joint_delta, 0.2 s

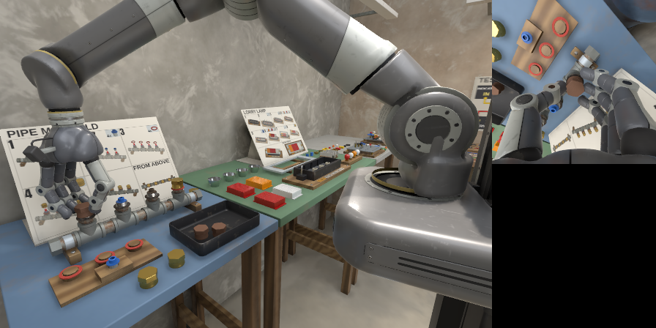R joints -7 46 20 75 -37 73 -12, 682 219 962, 0 -1 -100, 94 35 0, 29, tips 0 -25 175, 30 19 176, 0 27 178, -30 20 176. Torso joints 758. Base. Camera 119 510 1199, 45 -85 -27, -88 -47 -1

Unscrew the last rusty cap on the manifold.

R529510547497464506256486t500509497i500501500m500491498r500500500 B500500500
